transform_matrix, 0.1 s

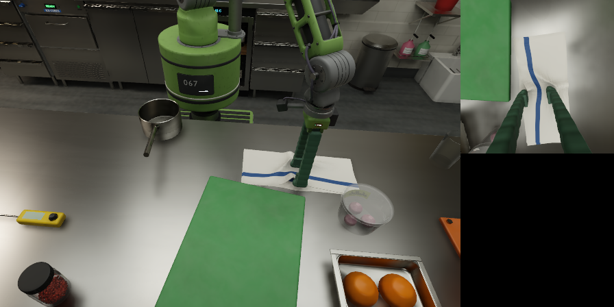R 596 379 24, 2 0 -100, -100 0 -2, 54. Camera 1120 204 611, -70 -4 -71, -8 100 2
matrix: 0.002 -1.000 0.017 0.596 -1.000 -0.002 0.004 0.379 -0.004 -0.017 -1.000 0.024; gripper: 0.054

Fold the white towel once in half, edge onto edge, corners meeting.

matrix: 0.002 -1.000 0.010 0.588 -1.000 -0.002 -0.002 0.379 0.002 -0.010 -1.000 0.023; gripper: 0.017
